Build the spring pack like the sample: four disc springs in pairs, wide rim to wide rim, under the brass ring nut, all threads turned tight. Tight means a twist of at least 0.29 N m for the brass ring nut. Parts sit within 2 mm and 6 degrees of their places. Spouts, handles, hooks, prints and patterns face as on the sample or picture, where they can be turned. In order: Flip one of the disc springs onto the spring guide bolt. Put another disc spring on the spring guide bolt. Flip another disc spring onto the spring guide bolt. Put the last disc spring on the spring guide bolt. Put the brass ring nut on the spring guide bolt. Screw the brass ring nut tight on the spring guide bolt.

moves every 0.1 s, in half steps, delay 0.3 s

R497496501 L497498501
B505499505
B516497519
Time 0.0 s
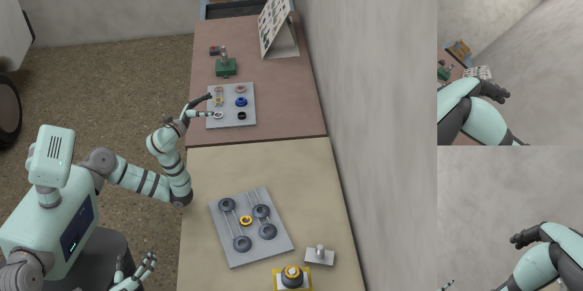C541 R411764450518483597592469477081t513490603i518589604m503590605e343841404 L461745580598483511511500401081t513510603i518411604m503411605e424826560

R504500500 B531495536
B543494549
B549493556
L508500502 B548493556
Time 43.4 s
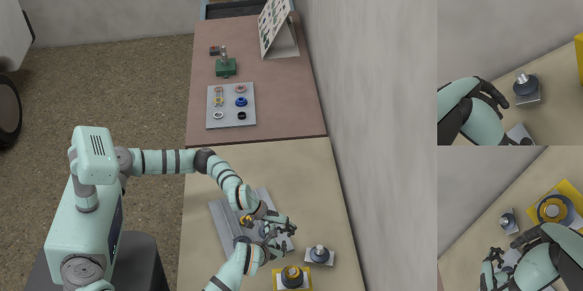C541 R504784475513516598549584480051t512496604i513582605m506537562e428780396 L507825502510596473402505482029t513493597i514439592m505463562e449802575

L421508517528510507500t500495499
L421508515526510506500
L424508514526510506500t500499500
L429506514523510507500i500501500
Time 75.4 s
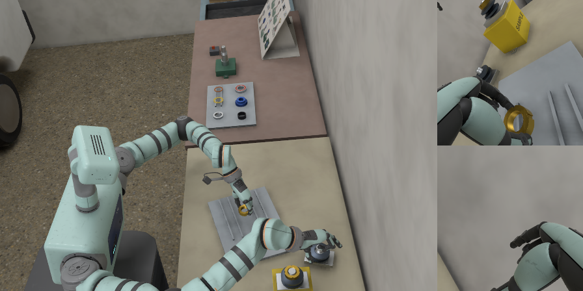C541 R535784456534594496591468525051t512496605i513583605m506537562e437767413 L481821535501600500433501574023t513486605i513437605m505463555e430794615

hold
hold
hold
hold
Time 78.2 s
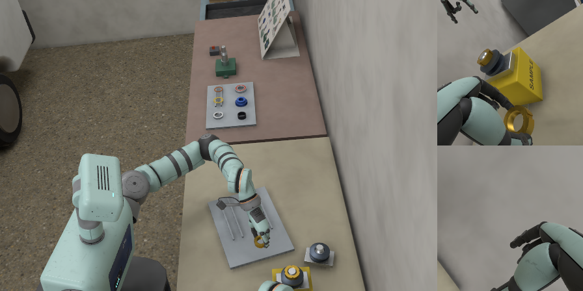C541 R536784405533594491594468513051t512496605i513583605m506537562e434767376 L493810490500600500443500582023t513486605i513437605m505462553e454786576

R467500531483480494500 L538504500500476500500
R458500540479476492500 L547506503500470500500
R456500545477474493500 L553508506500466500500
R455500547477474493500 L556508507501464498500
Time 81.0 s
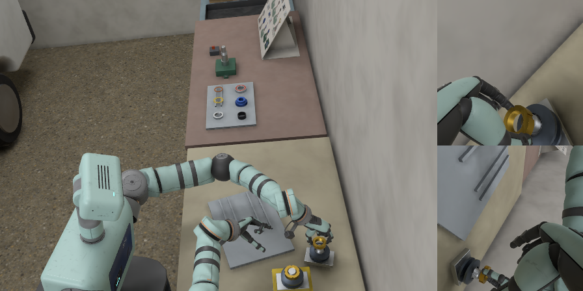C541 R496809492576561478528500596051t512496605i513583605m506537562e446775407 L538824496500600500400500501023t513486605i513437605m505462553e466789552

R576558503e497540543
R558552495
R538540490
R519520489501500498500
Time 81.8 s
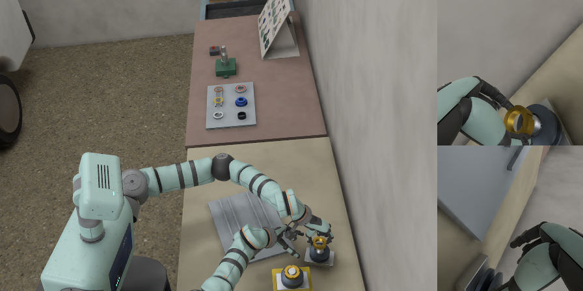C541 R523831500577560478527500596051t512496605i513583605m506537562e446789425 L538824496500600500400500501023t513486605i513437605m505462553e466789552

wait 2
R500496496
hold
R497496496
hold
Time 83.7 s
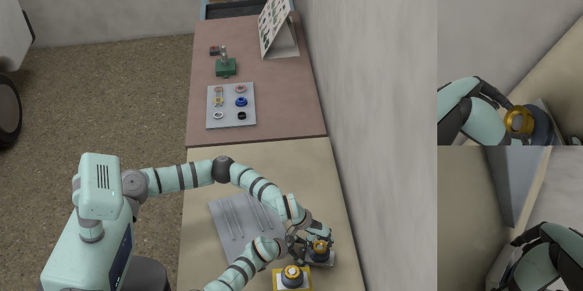C541 R530841496577560478527500596051t512496605i513583605m506537562e445795429 L538827494500600500400500503023t513485604i513437605m505462552e466791551

Rt501502500i500497500 L498498499500502500500t501486497i501513497m500500501
Rt501508500i500492500 Lt502478494i502521494
Rt500511500i499488500 L498498499500504500500t502474493i503525493
Rt500511500i500489500 L498498499500506500500t503472492i504526492
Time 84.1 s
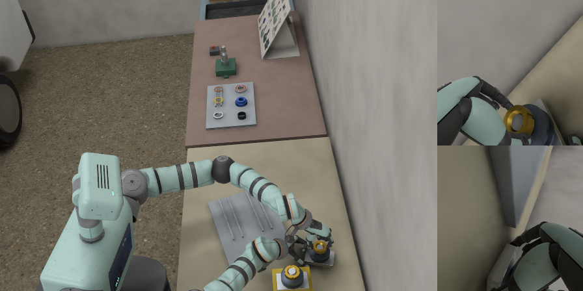C541 R530842496577560478527500596051t512496605i513583605m506537562e445795429 L538827494500600500400500503023t513485604i513437605m505462552e466791551

Ri500495500 L496498498500508500500
Rt500509500i501491500m500500499 L496498498500512500500t502474493i503525493
R494496499t501526497i502476496m500500497 L496498498500516500500t502475493i501524493
Rt503540490i504462489 L497498496500530500500t502476494i500523494m500500499
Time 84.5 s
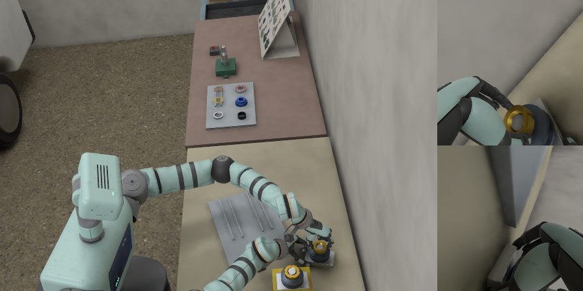C541 R530842496577560478527500596036t513505605i513571606m506537562e445795429 L538827494500600500400500507022t513485604i514438605m505462553e466791552

R494496499t503541489i504462488m500500497 L496498498500550500500t502478494i500521494
Rt504542486i505460485m500500497 L496498498500574500500t502480495i502519495
R493498501 L496498498500592500500t501483496i503516496
Ri503459485m500500497 L498496499500600500500t500485497i503513497
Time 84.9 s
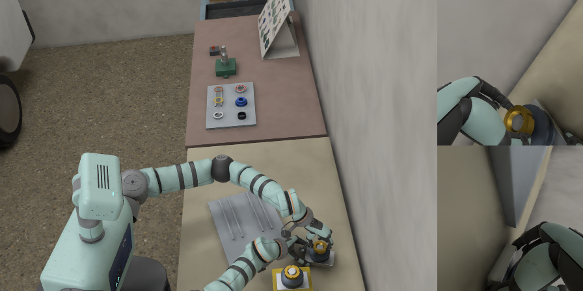C541 R530841496577560478528500596033t513508605i514569606m506537559e445795429 L538827494500600500403500526022t513485604i512438605m505462553e465792554

Rt504538489i506464488 L498496499498598499500t499486498
Rt503532493i504469492m500500498 L496496498498582499500t498484497i501514497
Rt502525496i504476495m500500498 L496496498500566500500t499479496i502517496
Rt502519498i504481498m500500498 L496496498501560498500t499477494i502520495
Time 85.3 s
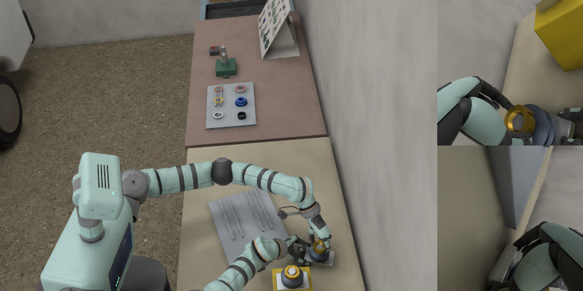C541 R530842497577560478528500596033t513508604i512569605m506537556e445796429 L538827494499600501442499582023t515486604i513438605m505462552e465795553

Rt501514499i502486499m500501498 L495496497501546498500t498477494i502521494
Ri501485499 L492496498500522500500
Rt502521497i502478496 L490496497502506501500t497478495
Rt503532493i504468492 Lt497479495i503520495
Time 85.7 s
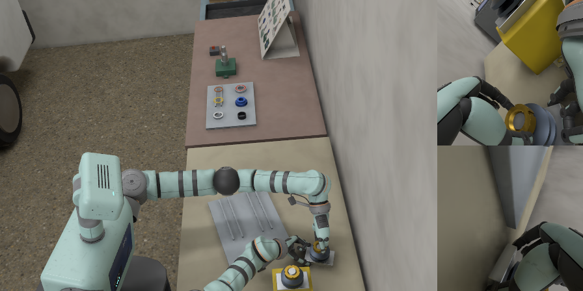C541 R530842496577560478527500596034t512508605i513570605m506537554e445795429 L539827494500600499489501599023t516485605i513438605m505462552e468791538

Rt504540488i505460486 Lt497480495i504519495
Rt504542487i505459486 L494498499t498489498i502511498
Lt500499500i499501500
Rt504539489i504462488 L494498499500496500500t500501500i498499500
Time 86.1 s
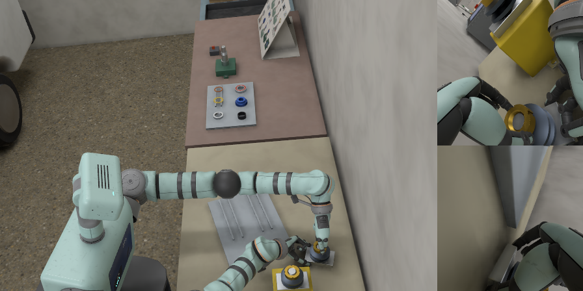C541 R530842496577560478527500596034t512508605i513570605m506538553e445795429 L538827494500600500495500600022t515485605i512438605m505462552e469787531

Rt503535491i504466490 L494498499500492500500t500501500i499498500
R494496499t503529494i503471493 L491496500501490498500t500501500i500498500
Rt502525496i502476496 L491494500501484498500t500502500i500498500
Rt502521497i502479497 L492496498500484500500t499504500i500495500m500501503
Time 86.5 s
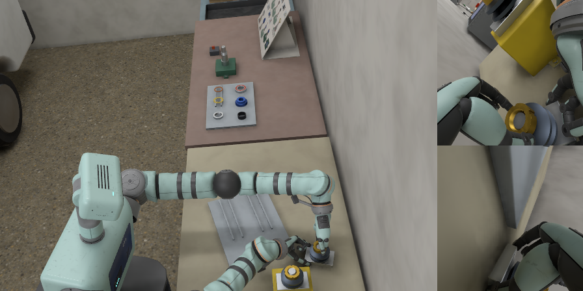C541 R530842496577560478527500596033t512508605i512570605m506538553e445796429 L539827494500600500493500600026t515488605i512437605m505462552e469787530

Rt502520497i502480497 Lt498503500m500502506
Li501497500m500501507
Rt502526495i502474494 Lm500500505
Rt503533492i504467491 Lt499500500m500499504
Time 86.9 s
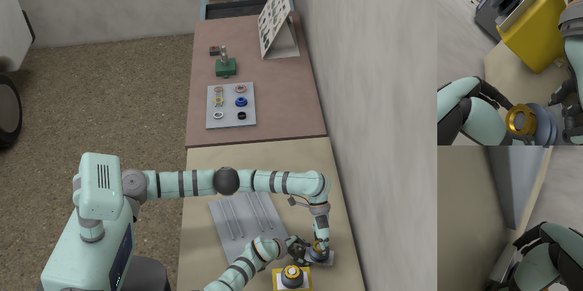C541 R530842497577560478527500596034t513507605i512570605m506538553e445795429 L538827494500600500483500599030t515491605i512433605m505463554e468792538

Rt503535491i504465490
Lm500500502
Rt503534492i504467491 L491494500
Rt503532493i505469492
Rt503529494i504472494
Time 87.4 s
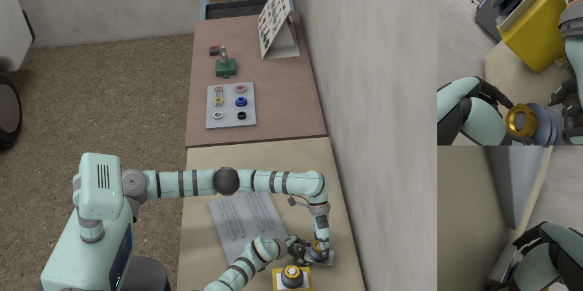C541 R530842497577560478527500596033t513508604i513570605m506538553e445795429 L539827494500600500483500599032t513492605i513431605m505463561e468792539

Rt502527495i502473494
Rt502526496i502475495 L495496497
Rt502525496 L495496497500498500500
Ri502476496 L496496500500486500500
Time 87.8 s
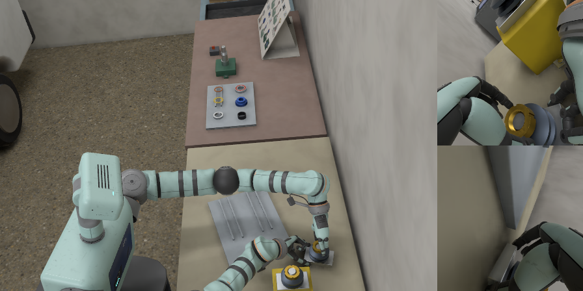C541 R530842497577560478527500596033t513508605i513570605m506538553e445795429 L538827494500600500483500599032t513492605i513431605m505464562e468792540

L496496500500468500500
Rt502528495i502473494 L496496500500438500500
Rt502531494i503470493 L496496500500412500500
Rt503532493i504469492 L495496497500402500500
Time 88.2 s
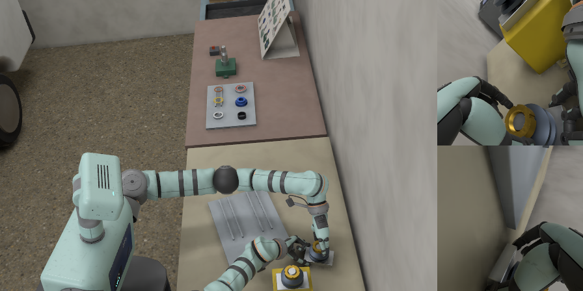C541 R530842497577560478527500596034t513507605i513570605m506538553e445795429 L538827494500600500475500597032t513492605i513431605m505464562e467793541

L495496496500400500500
Rt503531494i503470493 L497496496498398499500
L496496498498396499500
L496496498500396500500
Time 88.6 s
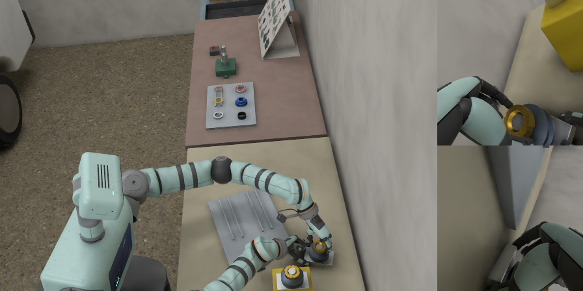C541 R530842497577560478527500596034t513508605i514570605m506538553e445795429 L538827494499600501421499561032t513492605i513431605m505464562e464794555

L498496499500396500500
Rt502530494i502471493 L498496499500396500500e517478415
L496496498502396501500
L497494496502396501500
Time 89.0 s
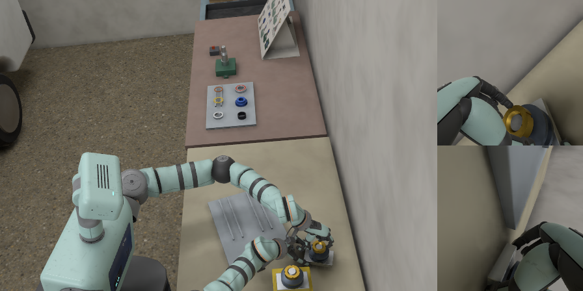C541 R530841497577560478527500596034t513508605i514570605m506538553e445796429 L538827494500600500401499487032t513492605i513431605m505464562e466790551

L497496496502402501500
Rt503529494i503472494 L494496499502436501500
hold
L491498500500496500500
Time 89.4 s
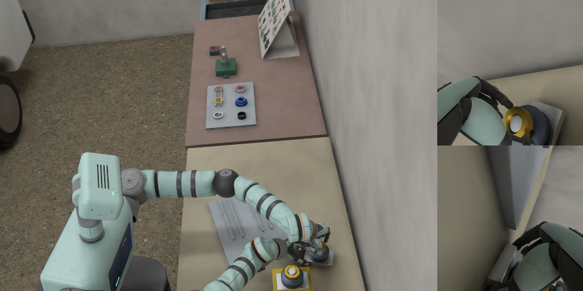C541 R530842497577560478527500596034t513508605i513570605m506538553e445795429 L538827494500600499440500420032t513492605i513431605m505464562e469786530

hold
hold
L493498501t500498500i500502500
L490498502500502500500t500495500i500505500
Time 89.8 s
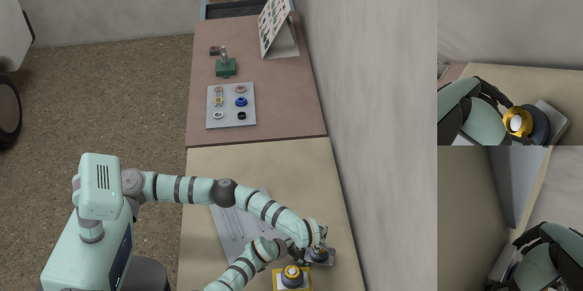C541 R530841496577560478527500596034t513508605i513570605m506538553e445795429 L538827494500600500456500410032t513492605i513431605m505464562e468785519

L490498502500504500500
L493496501500506500500t500495500i500505500
L496496500500510500500t500496500i500501500
L496496500500518500500i501505499
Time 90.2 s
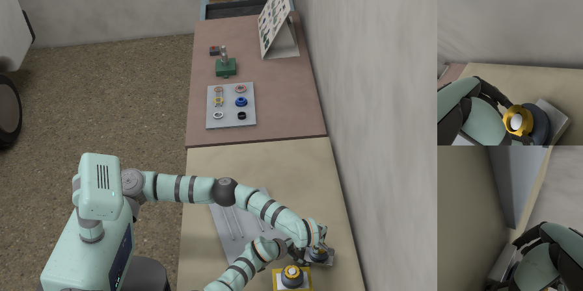C541 R530842496577560478527500596034t513508605i513570605m506538553e445795429 L538827494500600500455500411027t513489605i513434605m505464562e468785521

L496496500500542500500t501485497i502516497m500500498
L496496500500568500500t501474493i503527492m500500497
L496496500500584500500t501473492i503527492
L496496500500592500500t501475493i503526492m500500497
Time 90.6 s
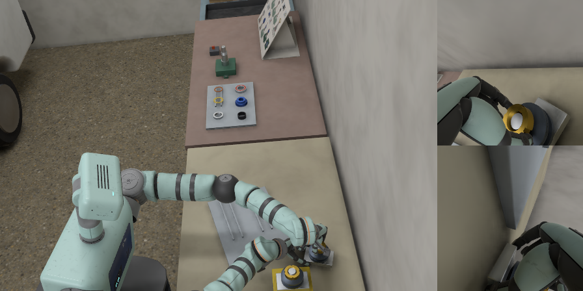C541 R530842496577560478527500596034t513508605i513570605m506538553e445795429 L537827494500600500444500417024t513486605i513436605m505464562e468785525

L496496498499596502500t500479495i503522495e487514578
L496496498499598502500t499484496i503519496m500500497
L496496498498598499500t499488497i503515497
L498496499498598499500t499492498i503512498m500500497
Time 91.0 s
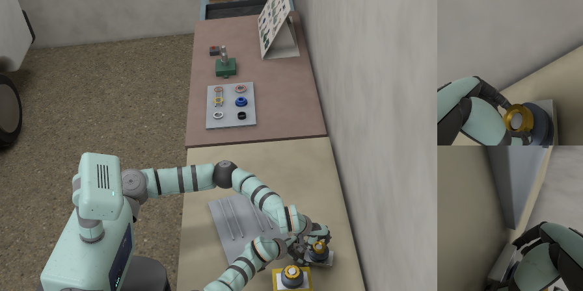C541 R530841497577560478527500596034t514508605i513570605m506538553e445795429 L537828494500600500405500468021t514484604i512437605m505464558e468789543

L498496499497598501500t499494499i502509499
L498496499497596501500
L498496499500596500500t500490499i501512498m500499499
L498496499500594500500t500487498i501514497m500499499
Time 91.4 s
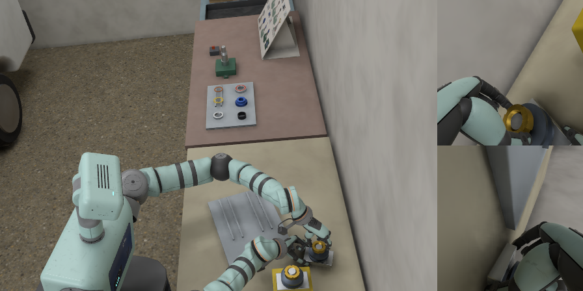C541 R530841497577560478528500596034t514508605i513570605m506538553e445795429 L537828494500600501409499542022t513485604i513436605m505464555e464792556

Rt502528495i502473494 L496496498500586500500m500499499
L496496498500576500500
L496496498501562498500t500489498i502512498
L495496497501534498500
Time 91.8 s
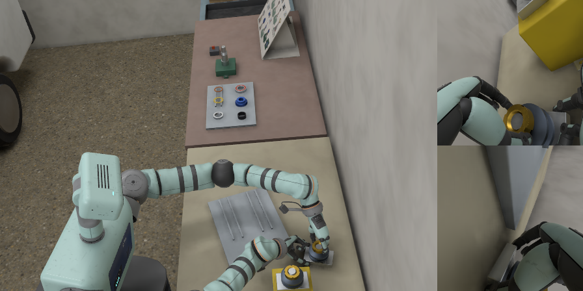C541 R530841497577560478527500596033t514508605i513570605m506538553e445795429 L537828495499600500459500591023t513485605i513437605m505463554e465795551

hold
L493496501
Lt499488498i501513498m500500499
hold
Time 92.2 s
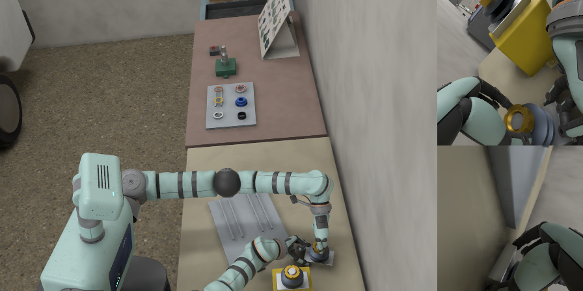C541 R530842496577560478527500596034t513508605i513570605m506538553e445795429 L538828494500600499495501600023t514485605i513437605m505462553e468789534

L494496499500496500500t499492499i500509499
L494496499500486500500t500498500i500502500m500500501
L494496499500470500500t500501500i500499500m500500501
L495496502500440500500t501501500i501498500
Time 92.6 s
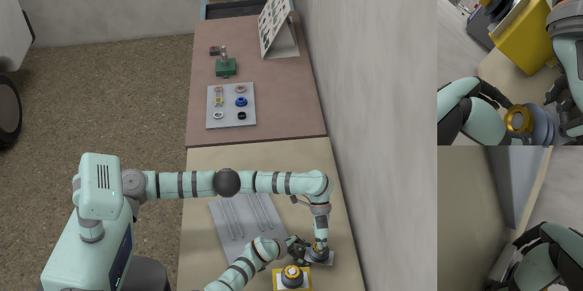C541 R530842497577560478527500596034t513508605i513570605m506538553e445795429 L538828494500600500494500600023t514485605i513437606m505462552e468789534

L496496500500416500500t501502500i500498500
L494496499500408500500t501503500i500498500
L495496497500408500500t500504500i500496500m500501502
L495496496498408499500m500501505
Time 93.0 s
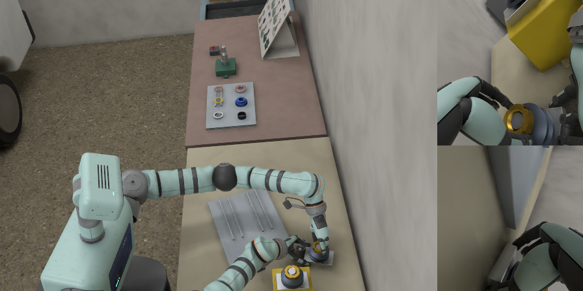C541 R530842497577560478527500596034t513508605i513570605m506538553e445795429 L538828495499600501461499592026t513487605i513434606m505462553e467794546

L497496496498406499500t499502500i499498500m500501506
L496498498500406500500m500500505
L496496498500406500500m500500504
L499494497500406500500
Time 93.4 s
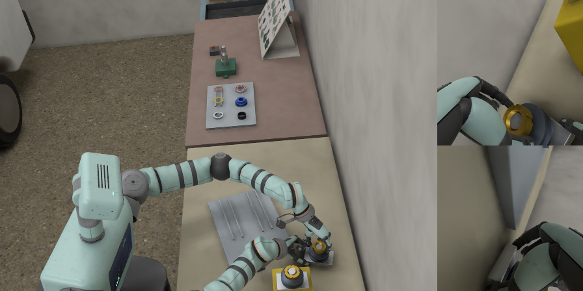C541 R530842497577560478527500596034t513508605i513570605m506538553e445795429 L537828495499600500410499544031t514491605i513431606m505463557e464792557

L499496497500406500500m500500502e516480426
L496496498500406500500
L496496498502406501500
L496496498502406501500
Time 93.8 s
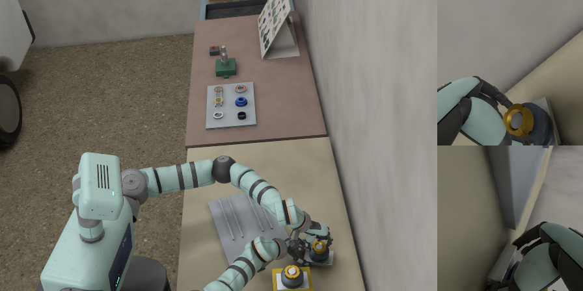C541 R530842497577560478527500596034t513508605i513570605m506538553e445795429 L537828494500600499403499474032t513491605i512430606m505464561e467788549

L495496497502418501500
L492496498502454501500
hold
L493498501500498500500
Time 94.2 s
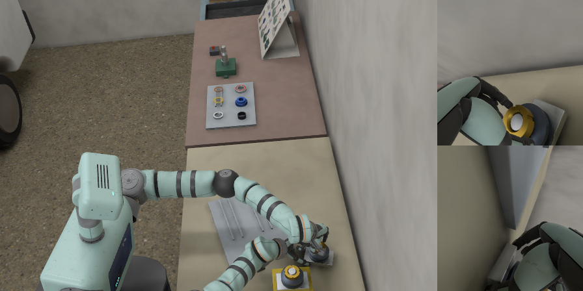C541 R530842497577560478527500596034t513508605i513570605m506538553e445795429 L538827494500600500443500418032t513491605i512430606m505464562e469785529

hold
hold
hold
L496496498t500499500
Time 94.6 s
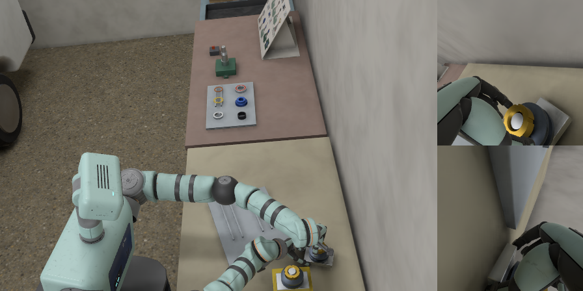C541 R530842496577560478527500596034t513508605i513570605m506538553e445795429 L537828494500600500454500411032t513491605i512430606m505464562e468784522

L496496498500502500500t500495500i501504500
L496496500500504500500
L496496500500506500500t500495500i500504500
L496496500500510500500t500496500i500505500
L496496500500518500500t500491499i500510499m500500499
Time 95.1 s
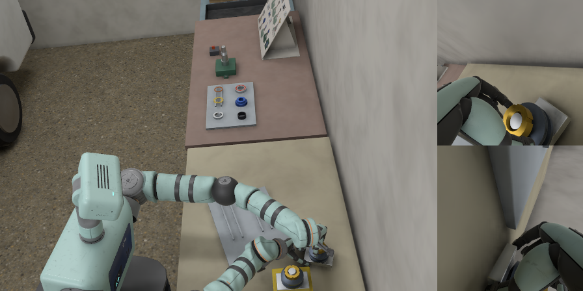C541 R530842496577560478527500596034t513508605i513570605m506538553e445795429 L538828494500600500454500411030t513490605i513431606m505464562e468784521

L496496500500542500500t501479495i502522494m500500497
L496496500500566500500t502470490i504530489
L496496500498582499500t501476493i503524493m500500497
L496496500498592499500t500481495i503519495m500500497e493512588
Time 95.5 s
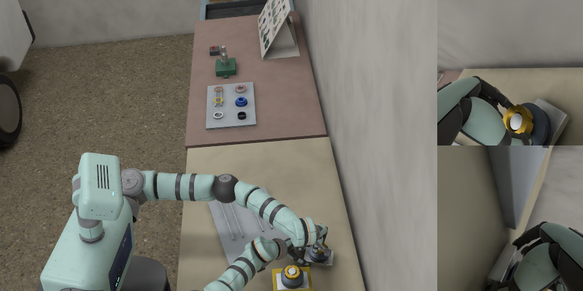C541 R530842497577560478527500596034t513508605i513570605m506538553e445795429 L538828494500600500446500416024t513486605i513435606m505464562e468785525

L496496500500596500500t499485497i503516497
L496496498500598500500t499489498i503512498m500500497
L498496499498598499500t499492499i502510499
L498496499498598499500t499493499i501508499m500500498
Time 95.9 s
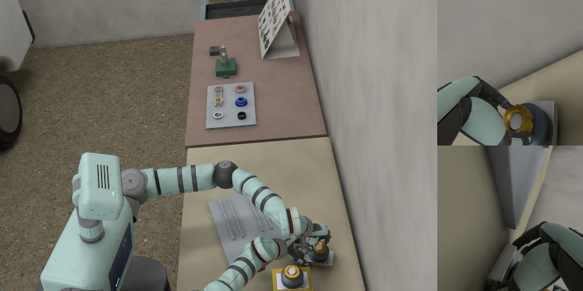C541 R530842497577560478527500596034t513508605i513570605m506538553e445796429 L537828494500600500408500460022t514484604i512437605m505463558e468787543

L498496499500596500500t499493499i500507499m500500498
L498496499499596502500t500491498i501509498
L498496499499596502500t500489498i501511498m500499498
L498496499498596499500t500488498i502513498
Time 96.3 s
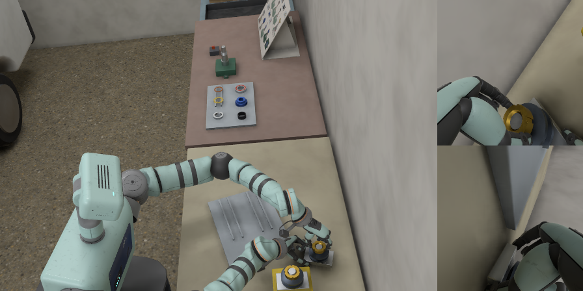C541 R530842497577560478527500596034t513508605i513570605m506538553e445796428 L537828494500600500406500534023t513485604i513436606m505463555e464791556

L498496499498584499500t500484497i502516497
L498496499500572500500i501517496
L496496498500562500500t499482496i501519496
L493496497500536500500
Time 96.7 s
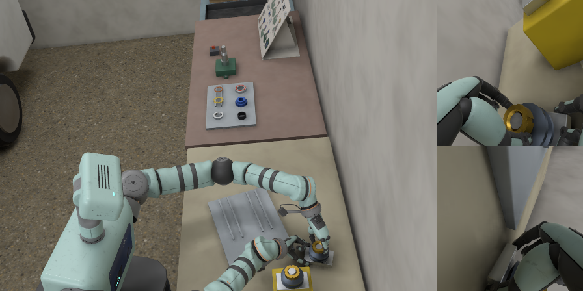C541 R530842497577560478527500596034t513508605i513570605m506538553e445796429 L537828495500600501453499588023t514485604i513436605m505463553e465794551

Rt504528495i502472494
Lt498485497i502516497
Lt498486497i502515497
L494496499500498500500t499491498i501510498
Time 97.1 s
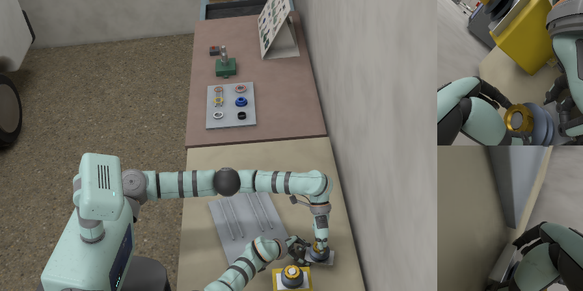C541 R530842496577560478527500596033t513508605i513570605m506538553e445796429 L538828494500600500494500600022t514484604i513437605m505462553e468789535

L494496499500488500500t500497500i500503500
L494496499500472500500t501500500i499499500
L496496500500442500500t500501500
L496496500500418500500t501501500i500498500
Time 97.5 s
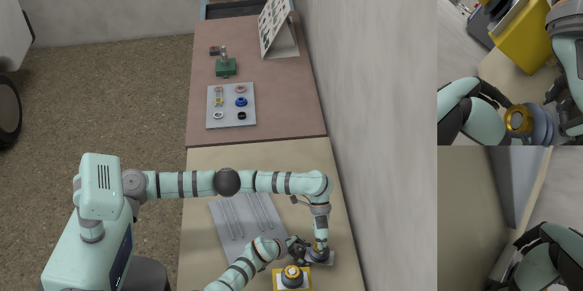C541 R530842497577560478527500596034t513508605i512570605m506538553e445796429 L538828494500600500494500600023t514485604i513436605m505462553e469789535

L494496499499410502500t500502500i500498500
L493496497497408501500t500505500i500496500m500500502
L495498496498406499500m500500505
L497496496500406500500t499503500m500502506
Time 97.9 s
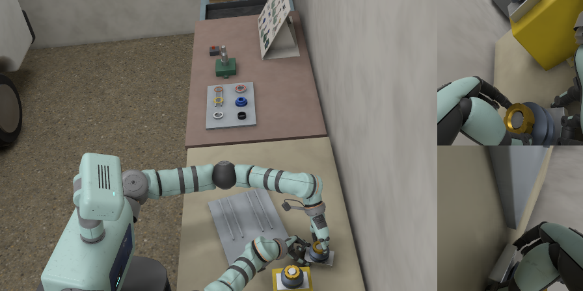C541 R530842497577560478527500596034t513508605i512570605m506538553e445795428 L538828495500600501455499589026t513487604i512434606m505462553e466794550

L496496498500408500500m500501506
L496496498500408500500m500500505e513476460
L498496499500406500500
L498496499500406500500
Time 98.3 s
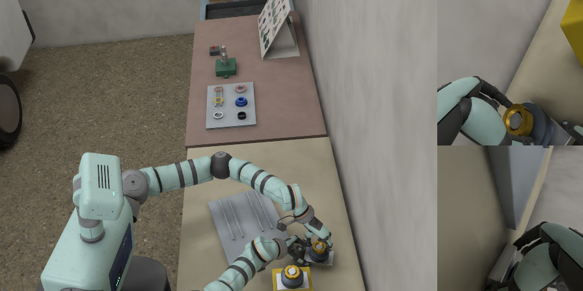C541 R530842497577560478527500596034t513508605i512570605m506538553e445796428 L537828494500600500407499538032t513491604i512430606m505463557e464790556

L497496496500406500500
L497496496500406500500
L495496497502406501500
L494496499502414501500
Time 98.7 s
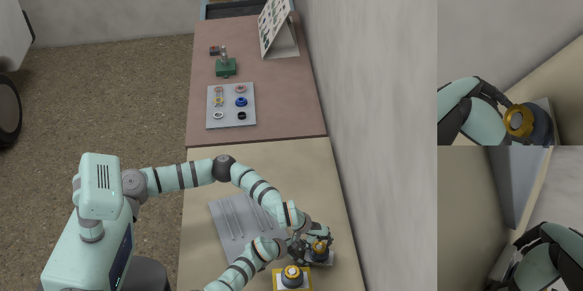C541 R530842497577560478527500596034t513508605i512570605m506538553e445795429 L538828495500600500403500477032t513491604i512430606m505463562e467786546

L492496498502450501500
L492498498
L494498499500498500500
hold
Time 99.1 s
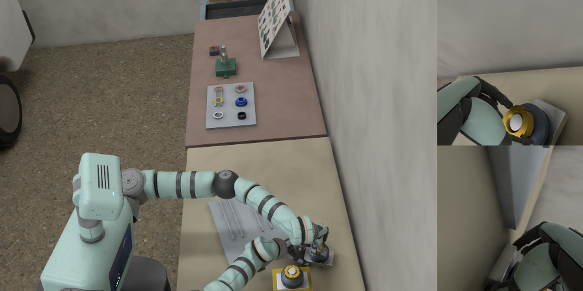C541 R530842497577560478527500596034t513508605i512570605m506538553e445795429 L538828495500600500447500415032t513491604i512430606m505463562e468784525

Rt502528494 Lt500496500i500503500
Lt500495500i500504500
L494496499500502500500t500495500i500504500
L494496499500504500500t500496500i500505500
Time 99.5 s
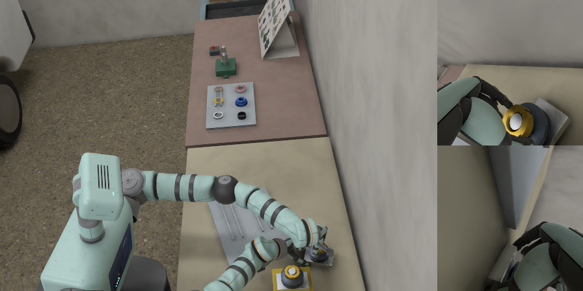C541 R530842497577560478527501596034t513508605i512570605m506538553e445795429 L538828494500600500453500412032t513491604i512430606m505463562e468784522

L496496500500506500500t500499500i500502500
L496496500500510500500t501484497i502517497m500500499
L494496499500520500500t502470491i504530490m500500497
L496496500500544500500t503467489i505533488
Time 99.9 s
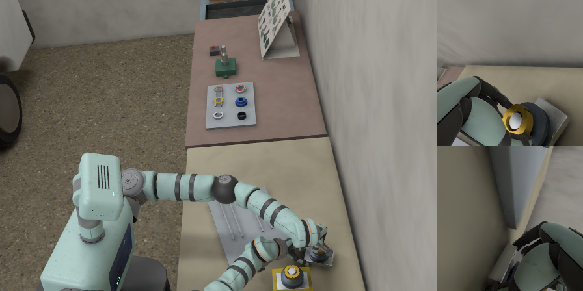C541 R530842496577560478527500596034t513508604i512570605m506538553e445795429 L538828494500600500452500412025t513487605i512434606m505463562e468784522

L496496500500570500500t502473492i504527491m500500497e502504574
Rt502527496i503473495 L496496500500586500500t501478494i504522494m500500497
L496496500499592502500t499484496i503517496
L496496500499596502500t499489498i502512498m500500497
